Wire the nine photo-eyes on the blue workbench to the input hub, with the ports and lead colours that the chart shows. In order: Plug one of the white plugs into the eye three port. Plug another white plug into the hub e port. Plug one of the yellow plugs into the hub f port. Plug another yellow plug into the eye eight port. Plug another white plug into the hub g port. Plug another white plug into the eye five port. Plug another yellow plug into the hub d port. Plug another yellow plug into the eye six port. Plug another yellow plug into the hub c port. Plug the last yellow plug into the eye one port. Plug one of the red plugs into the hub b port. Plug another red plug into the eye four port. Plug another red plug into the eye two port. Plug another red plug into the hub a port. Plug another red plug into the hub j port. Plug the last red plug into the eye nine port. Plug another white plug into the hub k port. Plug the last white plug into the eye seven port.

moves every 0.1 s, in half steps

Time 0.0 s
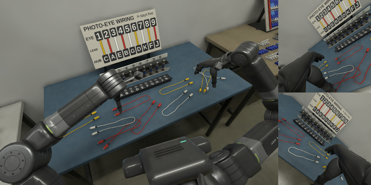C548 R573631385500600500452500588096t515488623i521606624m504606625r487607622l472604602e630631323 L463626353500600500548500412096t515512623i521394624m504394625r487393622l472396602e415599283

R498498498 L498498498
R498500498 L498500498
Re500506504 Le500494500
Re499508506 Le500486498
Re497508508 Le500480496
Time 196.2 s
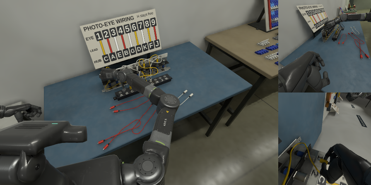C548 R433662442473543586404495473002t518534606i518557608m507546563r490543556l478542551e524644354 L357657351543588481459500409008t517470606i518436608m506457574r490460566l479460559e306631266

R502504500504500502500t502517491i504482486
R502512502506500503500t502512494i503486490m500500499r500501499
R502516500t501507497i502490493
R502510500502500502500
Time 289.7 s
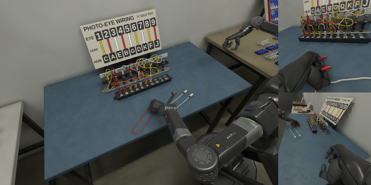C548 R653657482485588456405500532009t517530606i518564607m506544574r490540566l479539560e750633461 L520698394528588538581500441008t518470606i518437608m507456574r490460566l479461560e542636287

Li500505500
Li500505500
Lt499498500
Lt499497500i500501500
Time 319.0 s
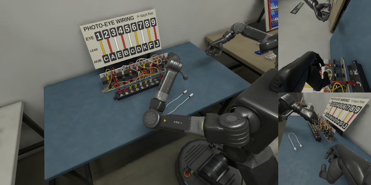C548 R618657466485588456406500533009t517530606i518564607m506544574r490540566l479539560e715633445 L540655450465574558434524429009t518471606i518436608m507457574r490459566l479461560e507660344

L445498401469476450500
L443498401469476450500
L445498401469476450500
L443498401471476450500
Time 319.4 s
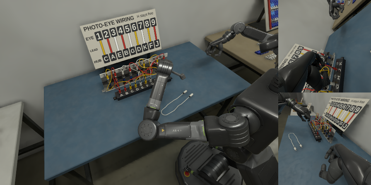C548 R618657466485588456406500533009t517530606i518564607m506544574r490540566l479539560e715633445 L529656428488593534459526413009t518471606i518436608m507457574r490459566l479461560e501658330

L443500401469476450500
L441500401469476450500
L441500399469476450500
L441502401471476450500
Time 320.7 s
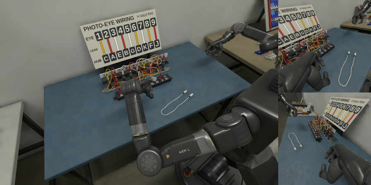C548 R618657466485588456406500533009t517530606i518564607m506544574r490540566l479539560e715633445 L508657387547588501501500400009t518471606i518436608m507457574r490459566l479461560e499652296

hold
L502498500
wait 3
B498497500
B492488500
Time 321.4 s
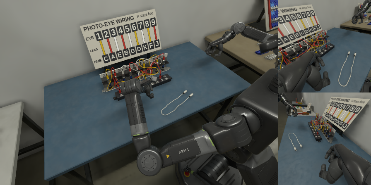C548 R618657466485588456406500533009t517530606i518564607m506544574r490540566l479539560e715633445 L508657387547588501501500400009t518471606i518436608m507457574r490459566l479461560e499652296

B484475499
B476463498
B470455498
B467451498
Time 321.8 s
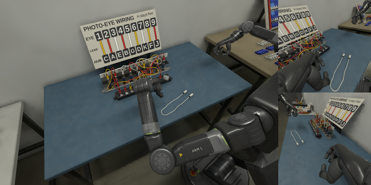C548 R635657467485588456406500533009t517530606i518564607m506544574r490540566l479539560e732633445 L525657389547589501501500400009t518471606i518436608m507457574r490459566l479461560e515652297

B467450498
B470454498
B476463499
L494502499 B483474499
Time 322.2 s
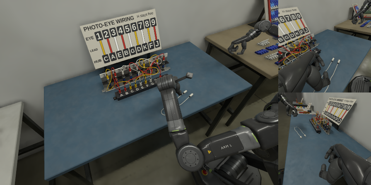C548 R659657468484588456406500534009t517530606i518564607m506544574r490540566l479539560e755633446 L549656390546589500500500400009t518471606i518436608m507457574r490459566l479461560e538652299

B491487500
hold
hold
hold
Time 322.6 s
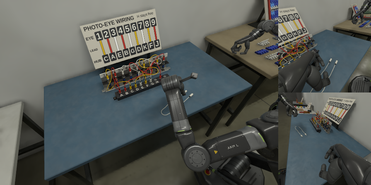C548 R661657467484588456406500534009t517530606i518564607m506544574r490540566l479539560e758633446 L551657390547588500500500400009t518471606i518436608m507457574r490459566l479461560e542652299

hold
L508496501500500500500
L506496499
hold
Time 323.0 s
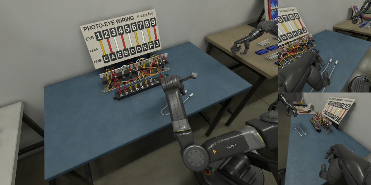C548 R662657468484588456406500534009t517530606i518564607m506544574r490540566l479539560e759633446 L552657390547588500500500400009t518471606i518436608m507457574r490459566l479461560e541652299

hold
hold
hold
L511508505500492500500t500502501i500498500
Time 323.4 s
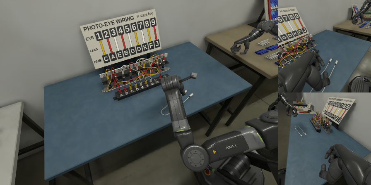C548 R662657468484588456406500534009t517530606i518564607m506544574r490540566l479539560e759633446 L552657390547588500500500400009t518471606i518436608m507457574r490459566l479461560e542652299

L522522515500484500500
L539544529500468500500t500502500
L554558540500456500500
L567570546500448500500
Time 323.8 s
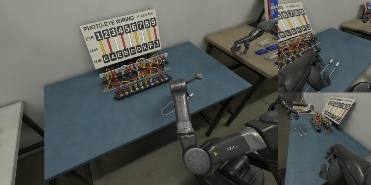C548 R662657468484588456406500534009t517530606i518564607m506544574r490540566l479539560e759633446 L557663394546588507515500401012t518473607i518434608m507457574r490459566l479461560e543654296

L573574549500446500500
L569576548500448500500
L559572543502452500500
L541568529502462500500
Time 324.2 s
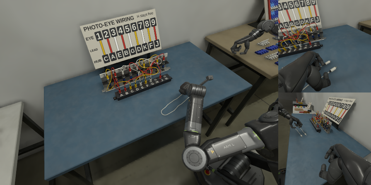C548 R662657468484588456406500534009t517530606i518564607m506544574r490540566l479539560e759633446 L571680405540589524552499415013t518473606i518434608m507457574r490459566l479461560e545662300

L522560515502472500500
L507548505500484500500
L502532500500492500500
hold
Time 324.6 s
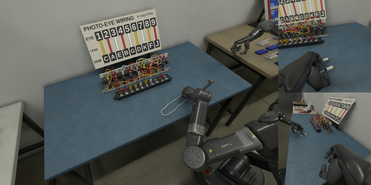C548 R662657468484588456406500534009t517530606i518564607m506544574r490540566l479539560e758633446 L574690408537588529563500422013t518473606i518434608m507457574r490459566l479461560e548670301

L500504498
hold
hold
hold
L501504506
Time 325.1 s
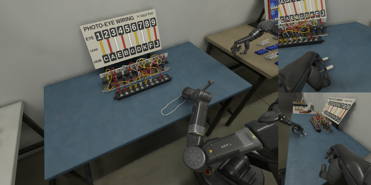C548 R662657468484588456406500534009t517530606i518564607m506544574r490540566l479539560e759633446 L574691408536588530563500423013t518473606i518434608m507457574r490459566l479461560e549670301

L505508513
L507518523
L509522525
L508528519
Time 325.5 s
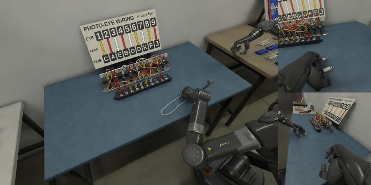C548 R662657468484588456406500534009t517530606i518564607m506544574r490540566l479539560e759633446 L576694412537588530563500422013t518473606i518434608m507457574r490459566l479461560e550673305

L503526510
L500522502
L500512500
L500506498500498500500
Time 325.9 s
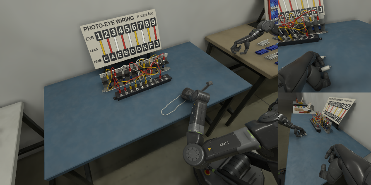C548 R662657468484588456406500534009t517530606i518564607m506544574r490540566l479539560e759633446 L576698413536588530563500422013t518473606i518434608m507457574r490459566l479461560e551676306

hold
hold
hold
Lt500497500i500503500
Lt500495500i500505500
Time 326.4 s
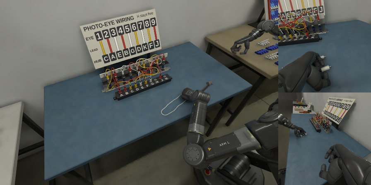C548 R662657468484588456406500534009t517530606i518564607m506544574r490540566l479539560e759633446 L576698413536588530564500423012t518473606i518434608m507457574r490459566l479461560e551676306

hold
Li501505500
Lt500498500i501505500
Li501505500
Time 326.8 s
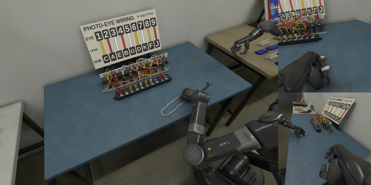C548 R662657468484588456406500534009t517530606i518564607m506544574r490540566l479539560e759633446 L576698413536588530564500423005t518468606i518439608m507457574r490459566l479461560e551676306

Lt500498500i499500500
Lt500495497i501506496m500500499r500500499l500500499
Lt501487493i502513492m500500497r500500497l500500497
Lt502482489i504518488l501500497
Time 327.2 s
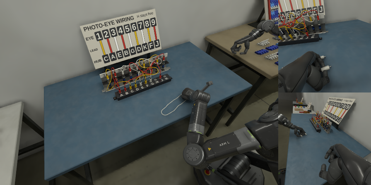C548 R662657468484588456406500534009t517530606i518564607m506544574r490540566l479539560e759633446 L576699413536588530564500423001t518466605i519443607m507457573r490459565l478461559e551676306

Lt502487493i502513492m500500497r500500497
Lt501489495i500511495m500500497r500500497l501499497
Lt501493497i501508497m500500497
Lm500500497r500500497
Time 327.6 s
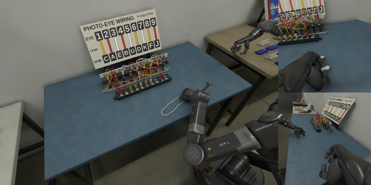C548 R662657468484588456406500534009t517530606i518564607m506544574r490540566l479539560e759633446 L576699413536588530564500423001t518466605i519443607m507457569r490459561l479460555e551676306

Lm500500497r500500497l500500498
hold
L500496500t501492496m500500497r500499497l500500498
L500486498
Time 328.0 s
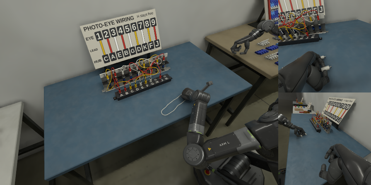C548 R662657468484588456406500534009t517530606i518564607m506544574r490540566l479539560e759633446 L576699413536588530564500423001t518466606i519442608m507457565r490459558l479460553e551676306

L500476498
L498462498i502509495m500499499r499499499l500499499
L498454500
L500454500
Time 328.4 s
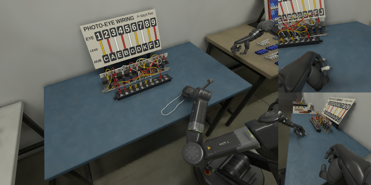C548 R662657468484588456406500534009t517530606i518564607m506544574r490540566l479539560e759633446 L576692413536588530564500423001t518466606i520442608m507456563r490458557l478459552e550674307

L500462500m500499499r500499499l500499499
L500476498
hold
L500498498
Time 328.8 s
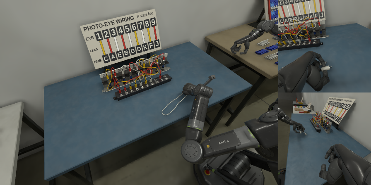C548 R662657468484588456406500534009t517530606i518564607m506544574r490540566l479539560e759633446 L576687413536588530564500423002t518466606i520442608m507455563r490457556l478458551e549672309

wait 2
L495496506501504508500
L490492513500510516500
L483486524501518530500
L476482533501524542500
